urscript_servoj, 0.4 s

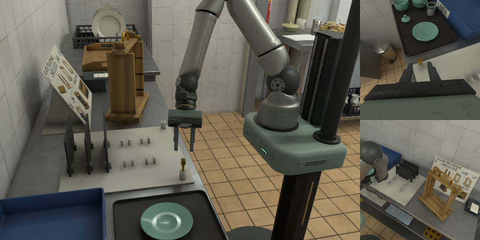R joints 49 35 45 137 64 25 35, 423 98 111, 21 69 -69, 96 -29 0, 38. Torso joints 584. Base. Camera 671 949 650, -24 -86 -45, -97 25 2
servoj([0.8628, 0.6038, 0.7873, 2.3957, 1.1223, 0.4281, 0.6060])
rq_move(167)
set_torso([0.584])
set_base([0.000, 0.000, 0.0000])

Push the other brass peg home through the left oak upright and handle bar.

servoj([0.8341, 0.7199, 0.8297, 2.3810, 1.2088, 0.3081, 0.5104])
